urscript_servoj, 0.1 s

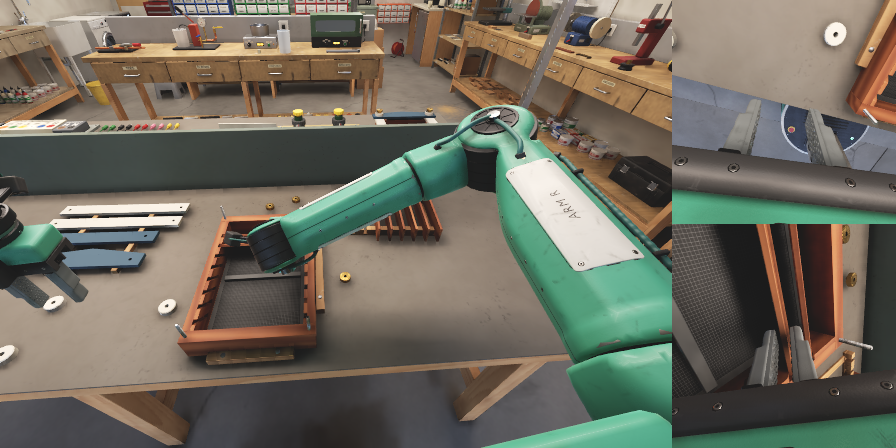R joints 98 11 -114 106 -134 80 -157, 619 18 56, 71 -8 -70, 70 -7 71, 13. L joints 100 74 -88 124 99 -98 50, 447 361 178, 0 -1 -100, 0 -100 1, 45. Torso joints 606. Base. Head -10 42. Camera 137 -12 543, 73 -13 -67, -17 -98 0
servoj([1.7058, 0.1899, -1.9894, 1.8415, -2.3454, 1.3890, -2.7407]) # right
rq_move(225) # right
servoj([1.7522, 1.2981, -1.5286, 2.1656, 1.7363, -1.7147, 0.8809]) # left
rq_move(151) # left
set_torso([0.606])
set_base([0.000, 0.000, 0.0000])
set_head([-0.1744, 0.7340])

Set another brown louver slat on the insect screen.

servoj([1.7311, 0.1926, -1.9729, 1.8806, -2.3208, 1.4178, -2.7309]) # right
rq_move(209) # right
servoj([1.7523, 1.2990, -1.5284, 2.1668, 1.7363, -1.7146, 0.8812]) # left
set_base([0.000, 0.000, -0.0001])
